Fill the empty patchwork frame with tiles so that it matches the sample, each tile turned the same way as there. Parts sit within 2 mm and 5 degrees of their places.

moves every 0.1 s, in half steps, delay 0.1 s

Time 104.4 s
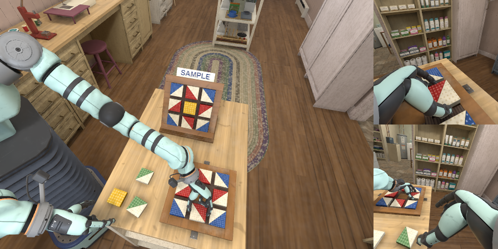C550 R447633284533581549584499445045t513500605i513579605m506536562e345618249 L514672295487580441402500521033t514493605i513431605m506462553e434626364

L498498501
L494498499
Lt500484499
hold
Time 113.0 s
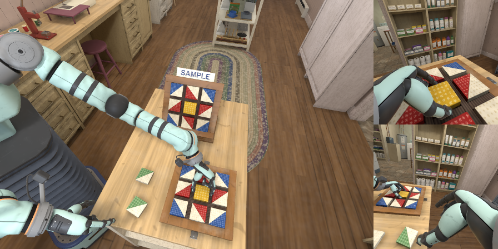C550 R447633284533581549584499445045t513500605i513579605m506536562e345618249 L519672312488579440402500520034t512494605i513433605m506463553e436627375

L500498502
L496500499
L494500499
hold
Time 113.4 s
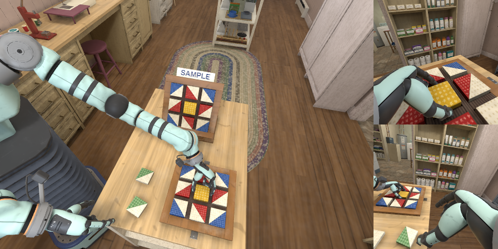C550 R447633284533581549584499445045t513500605i513579605m506536562e345618249 L519673312488579440402500520034t513495605i513434605m506463553e436627375

L496498499
hold
Lt501489500i501509499m500500499
L496496499t500496500i500503500m500500499
L498494500t500501500i500499500m500500501
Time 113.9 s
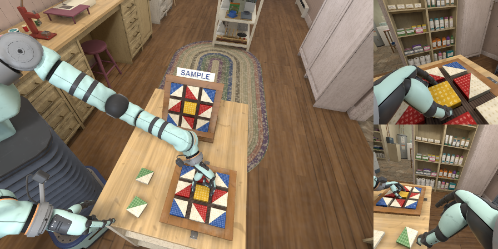C550 R447633284533581549584499445045t513500605i513579605m506536562e345618249 L519673312487579440402500520035t513495605i513433605m506463553e436627375

Lt500501500i500499500m500500501
Lt500502500i500498500
L496494501t500502500i500498500
Lt500504500i500494500m500500501
Lt500503500i500492500m500501504
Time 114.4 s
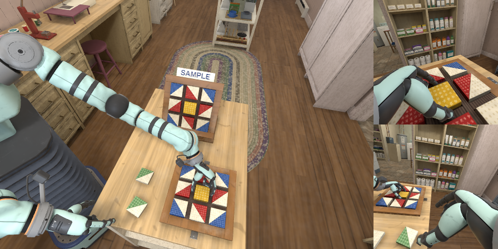C550 R447633284533581549584499445045t513500605i513579605m506536562e345618249 L519673312488579440402500520039t513498604i513431605m506463554e436627375

Lt501500500m500501506
L498492500t500499500i499493500m500501506
L498476500i499492500m500500504
L498458501i499490499m500500503
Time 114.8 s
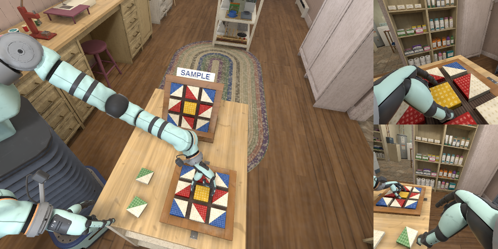C550 R447633284533581549584499445045t513500605i513579605m506536562e345618249 L519672312488579440402500520040t513499605i513429606m506464559e436627375

L490440514
L478430532t500501500i500494499
L463432551i500499500
L452438569t500503500
